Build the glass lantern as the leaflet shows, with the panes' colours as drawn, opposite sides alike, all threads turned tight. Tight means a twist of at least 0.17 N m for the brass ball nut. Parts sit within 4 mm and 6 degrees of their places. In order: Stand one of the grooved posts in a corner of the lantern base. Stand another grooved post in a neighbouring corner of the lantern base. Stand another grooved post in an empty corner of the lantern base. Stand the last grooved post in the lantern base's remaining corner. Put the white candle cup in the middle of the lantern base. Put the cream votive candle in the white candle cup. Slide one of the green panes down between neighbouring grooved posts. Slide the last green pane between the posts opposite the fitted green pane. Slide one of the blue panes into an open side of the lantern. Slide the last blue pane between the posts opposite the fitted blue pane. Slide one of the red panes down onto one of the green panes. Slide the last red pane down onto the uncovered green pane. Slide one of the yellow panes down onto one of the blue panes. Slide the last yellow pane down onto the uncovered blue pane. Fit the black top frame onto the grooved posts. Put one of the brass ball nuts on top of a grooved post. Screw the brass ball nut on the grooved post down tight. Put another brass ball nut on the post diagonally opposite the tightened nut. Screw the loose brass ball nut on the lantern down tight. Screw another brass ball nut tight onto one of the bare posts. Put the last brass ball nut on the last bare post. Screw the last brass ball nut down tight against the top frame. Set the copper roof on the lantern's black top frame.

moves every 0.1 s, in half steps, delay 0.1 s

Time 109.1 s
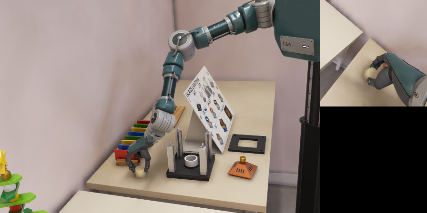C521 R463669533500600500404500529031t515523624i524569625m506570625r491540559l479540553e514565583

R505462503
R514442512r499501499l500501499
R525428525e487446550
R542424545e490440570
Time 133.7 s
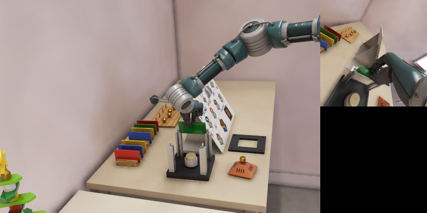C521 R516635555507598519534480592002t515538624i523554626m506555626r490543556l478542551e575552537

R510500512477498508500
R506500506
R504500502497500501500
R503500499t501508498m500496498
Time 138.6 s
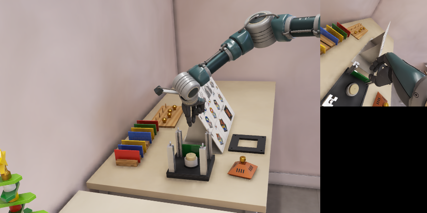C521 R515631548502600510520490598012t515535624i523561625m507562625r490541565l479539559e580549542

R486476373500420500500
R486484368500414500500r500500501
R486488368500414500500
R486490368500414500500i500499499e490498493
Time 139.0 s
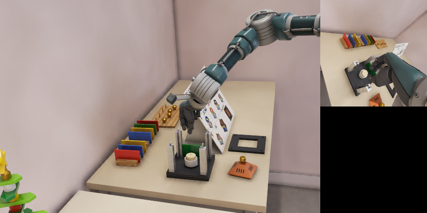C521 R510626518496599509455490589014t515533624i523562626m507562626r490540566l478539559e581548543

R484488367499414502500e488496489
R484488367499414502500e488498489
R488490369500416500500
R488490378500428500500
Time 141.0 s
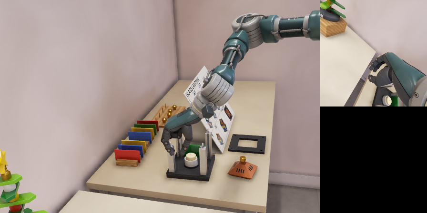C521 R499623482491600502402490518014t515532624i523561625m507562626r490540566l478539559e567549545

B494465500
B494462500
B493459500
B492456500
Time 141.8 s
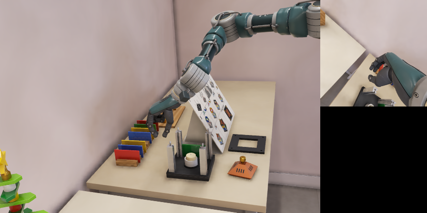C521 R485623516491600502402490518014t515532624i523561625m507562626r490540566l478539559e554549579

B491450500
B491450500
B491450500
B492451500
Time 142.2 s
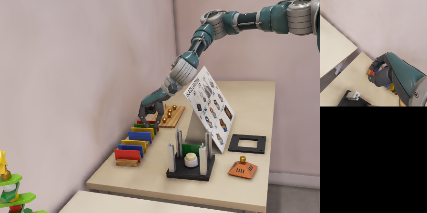C521 R478623534491600502402490518014t515532624i523561625m507562626r490540566l478539559e548549594

B492453500
B492455500
B492456500
B493458500
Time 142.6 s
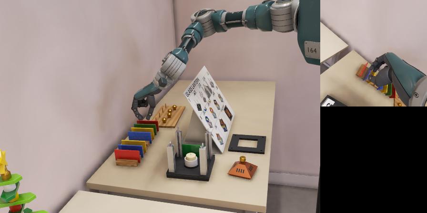C521 R470623554491600502402490518014t515532624i523561625m507562626r490540566l478539559e538549618

B494461500
B494465500
B494468500
B495472500
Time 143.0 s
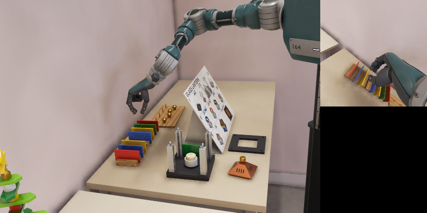C521 R464623569491600502402490519014t515532624i523561625m507562626r490540566l478539559e533549632

B496476500
B497480500
B497484500
B498488500
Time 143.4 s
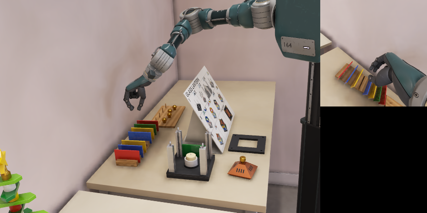C521 R461623578491600502402490518014t515532624i523561625m507562626r490540566l478539559e529549641

B499493500
hold
hold
hold
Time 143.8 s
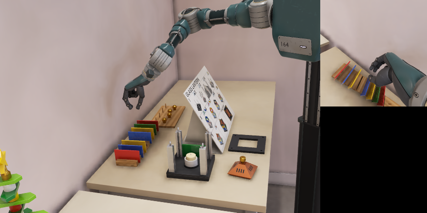C521 R460623579491600502402490518014t515532624i523561625m507562626r490540566l478539559e528549642

R502504501
R503518504e501518503
R504536502e500536500
R503544499e500548500
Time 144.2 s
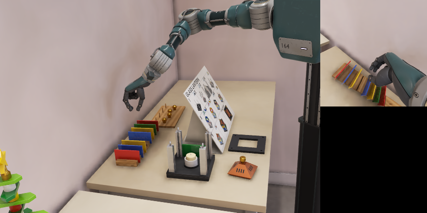C521 R460626579491600502402490518014t515532624i523561625m507562626r490540566l478539559e528550642

R502544496e500548500
R504538497e500544500
R504522500e503528504
hold
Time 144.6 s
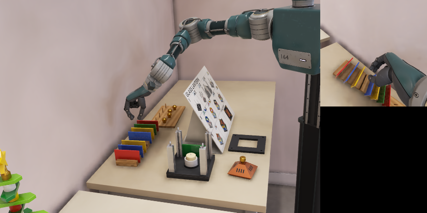C521 R460635579491600502402490518014t515532624i523561625m507562626r490540566l478539559e528560642

hold
hold
hold
hold
R505504516500490500500
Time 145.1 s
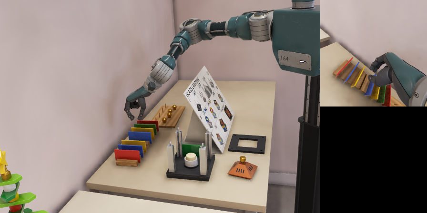C521 R460635579491600502402490518014t515532624i523561625m507562626r490540566l478539559e529562643

R507510533500480500500
R511512544501466498500
R511512544499454497500
R509512543499446497500
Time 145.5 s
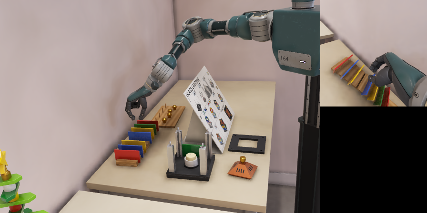C521 R461638586492600501400492500014t515532624i523561625m507562626r490540566l478539559e536560651

R509512543500444496500
R509512543502444496500
R507510538501450498500
R506508532500458500500
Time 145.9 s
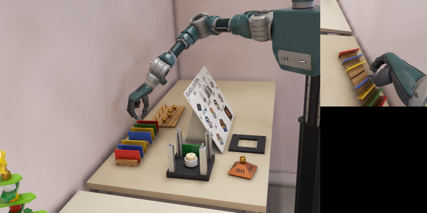C521 R463641596495600499408495460014t515532624i523561625m507562626r490540566l478539559e543557657

R507508529500462500500
R507508529501464498500
R507508526503462499500
R508508527503460499500
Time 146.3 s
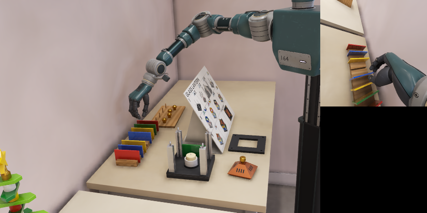C521 R463643602497600498422496437014t515532624i523561625m507562626r490540566l478539559e545557658

R509508530503456499500
R510508532501452498500
R507508533501450498500
R508510536503450499500
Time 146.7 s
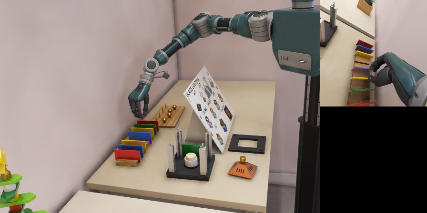C521 R465645609499600498447498415014t515532624i523561625m507562626r490540566l478539559e543558657

R509512539503454499500
R511512540503466499500
R509508534502480501500
R508504520502490501500
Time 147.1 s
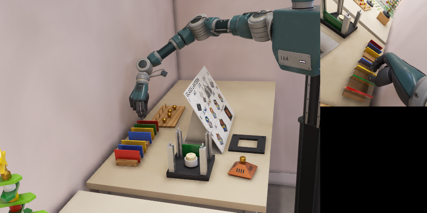C521 R466648617500600500472500404014t515532624i523561625m507562626r490540566l478539559e540560654

R505500507
hold
hold
hold
hold
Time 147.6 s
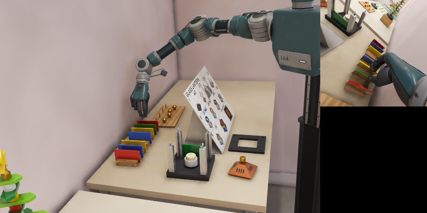C521 R466648620500600500476500403014t515532624i523561625m507562626r490540566l478539559e540560654

R503520499
R504542497
R505558498e475522475
R504560497e476530474
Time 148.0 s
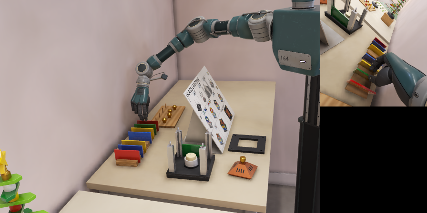C521 R467656620500600500476500403014t515532624i523561625m507562626r490540566l478539559e537563651

R503550499
R504538500500500500500
R504518500
hold
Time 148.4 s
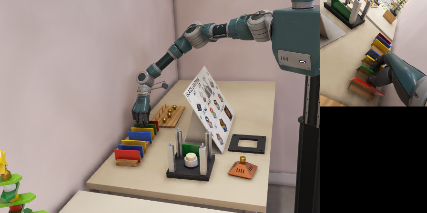C521 R467665620500600500476500403014t515532624i523561625m507562626r490540566l478539559e535568648

hold
hold
Rt500505500i500496501m500494500
hold
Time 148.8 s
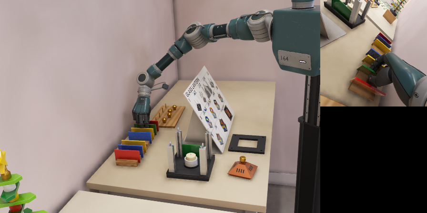C521 R467665620500600500476500403012t515533624i524560626m507561626r490540566l478539559e535568648

Rt500505500i500495500m500494500
Rt500505500i500493499m500494499
Rt500501500m500499500
Rt500505498i499498499m499498498r500500499
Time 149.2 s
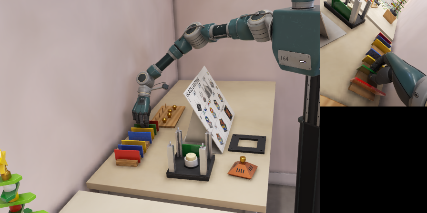C521 R467665620500600500476500403003t515537625i524555626m507555626r490540566l478539559e535568648

Rt501510496i499497498m499497498r500500497l501500498
Rt501511496m500496498
Ri499495498m500495498r500500497l501500497
Rr500500497
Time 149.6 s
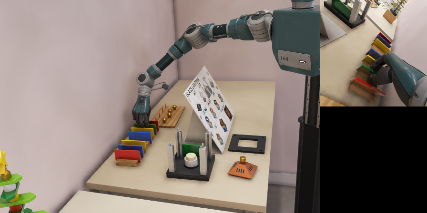C521 R467665620500600500476500403002t515538624i524555625m507555625r490540563l479539557e535568648

Rr500500497l500500498
Rr500500497l500500498
hold
R503488499r500501497l500501498
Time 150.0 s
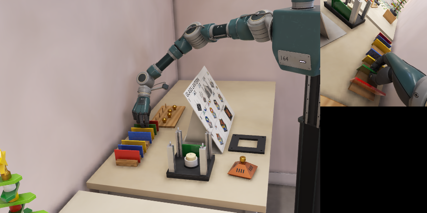C521 R467665620500600500476500403002t515538624i524555625m507555625r490540559l479540554e535568648

R503472499e509500509
R503454495l500501498
R503440490r499501498l500501498
R497424471
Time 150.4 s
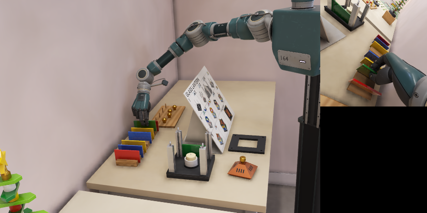C521 R467658619500600500476500403002t515538624i524555625m507555625r490541557l478541552e537566651

R492416451
R487410430
R482406414
R481406404
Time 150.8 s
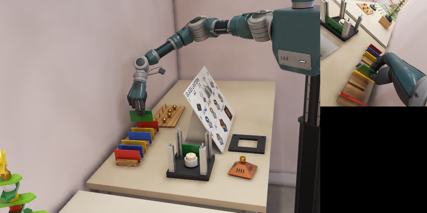C521 R463638605500600500476500403002t515538624i524555625m507555625r490542556l478541551e538560653

R481408399
R482412400
R482418405e464488465
R486426416e466490462
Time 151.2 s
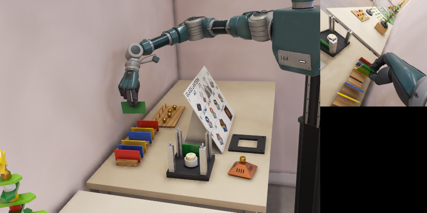C521 R458620584500600500476500403002t515538624i524555625m507555625r490542556l478541551e532559647

R487436430e472492467
R494454447
R495464461
R499478477
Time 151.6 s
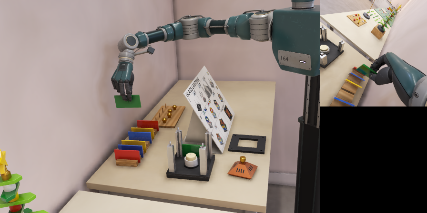C521 R456610572500600500476500403002t515538624i524555625m507555625r490542556l478541551e527557641

R501490489
hold
hold
hold
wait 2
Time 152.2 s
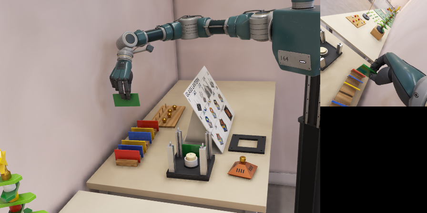C521 R455609571500600500476500403002t515538624i524555625m507555625r490542556l478541551e526557640

R502500501
hold
hold
R505498498
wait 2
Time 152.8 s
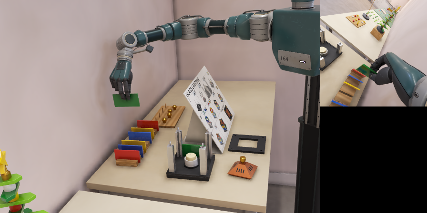C521 R455609571500600500476500403002t515538624i524555625m507555625r490542556l478541551e526557640

B495506500
B486516500
B475528500
B467537501
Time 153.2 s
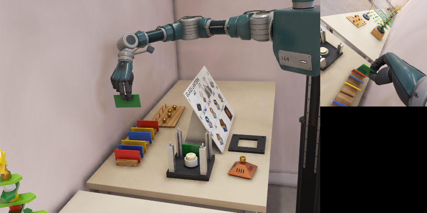C521 R457610570501600500476500403002t515538624i524555625m507555625r490542556l478541551e530557639

B462543501
B460545501
B462544500
B467538500
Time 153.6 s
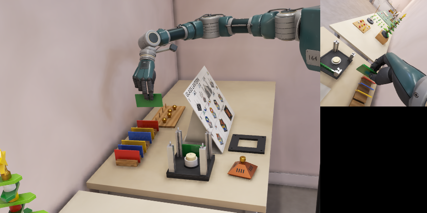C521 R484608562500600500476500403002t515538624i524555625m507555625r490542556l478541551e558557630

B475530500
B484519501
B493508500
hold
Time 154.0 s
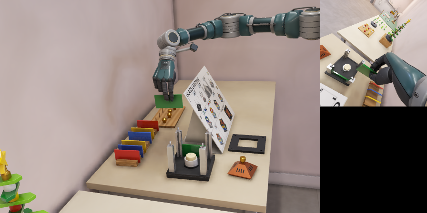C521 R498608557500600500476500403002t515538624i524555625m507555625r490542556l478541551e568557626

hold
hold
hold
hold
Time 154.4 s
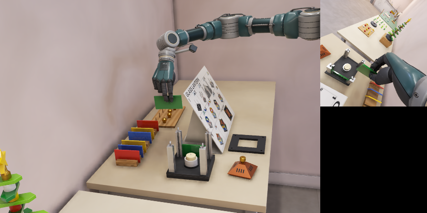C521 R497609558500600500476500403002t515538624i524555625m507555625r490542556l478541551e569557627

hold
hold
hold
hold
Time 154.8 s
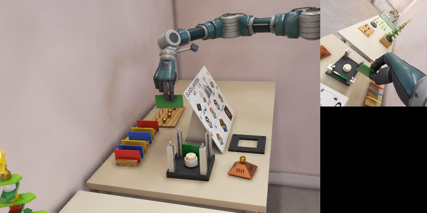C521 R498609557500600500476500403002t515538624i524555625m507555625r490542556l478541551e569557627

hold
R511506488499500502500
R519516474496500503500
R528528456488502505500
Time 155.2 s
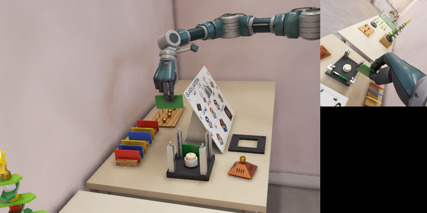C521 R498609556500600500476500403002t515538624i524555625m507555625r490542556l478541551e569557627

R536538444481502510500
R545548431475502514500
R549552424472504515500
R545550429475504514500
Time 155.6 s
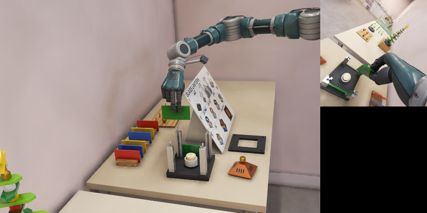C521 R506619542492599485475484404002t515538624i524555625m507555625r490542556l478541551e571562629

R537542438480502512500
R530530452487500507500
R522520467494500503500e492506489
R513508484
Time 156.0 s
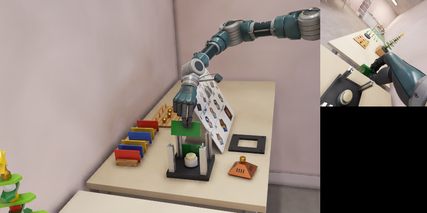C521 R512627531486595474476471407002t515538624i524555625m507555625r490542556l478541551e571565628

hold
R505498498
R504498497
hold
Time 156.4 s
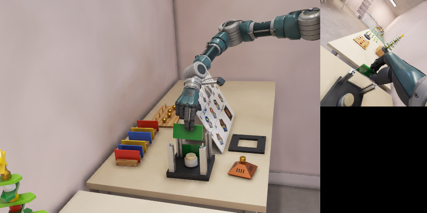C521 R513628529485595473476470408002t515538624i524555625m507555625r490542556l478541551e570565628

hold
hold
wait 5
R499510497495498504500
R494522499489496508500
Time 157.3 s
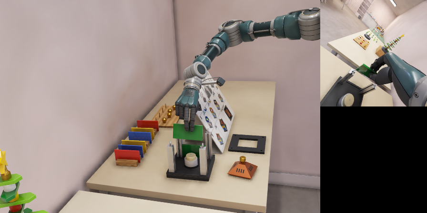C521 R513629529485595472476469408002t515538624i524555625m507555625r490542556l478541551e570566628

R496526500492498507500
R499522502495500504500
R501514498
R504510497
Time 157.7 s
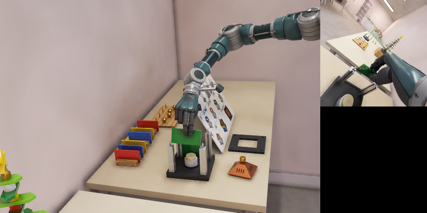C521 R511634529482593467479464409002t515538624i524555625m507555625r490542556l478541551e571570627

R504504500
R505500503500498500500
R504498505500496500500
R505500503500494500500
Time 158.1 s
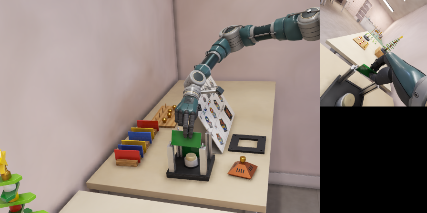C521 R512635529482593467480463409002t515538624i524555625m507555625r490542556l478541551e572571627

R505502498499496497500
R506502494500498496500
R503502495500500496500
R501500498498500495500
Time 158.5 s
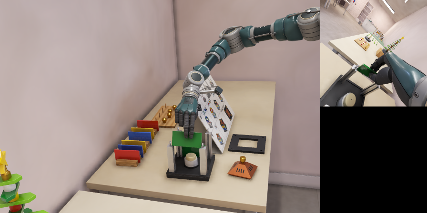C521 R512636529484593466481464409002t515538624i524555625m507555625r490542556l478541551e571572627

R503500499501502494500
R504498500503506495500
R505498496509508496500
R502498492516508495500
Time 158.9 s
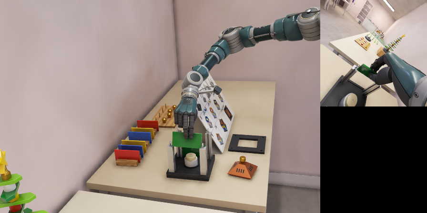C521 R512637529488594468477466409002t515538624i524555625m506555625r490542556l478541551e570571626

R499496486523504492500
R498498483528500490500
R496500482529498488500e466476453
R497500485527498492500
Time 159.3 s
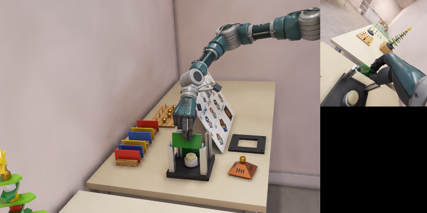C521 R511637527493599485473483405002t515538624i524555625m506555625r490542556l478541551e564565618

R498500490516498495500
hold
hold
R504498500
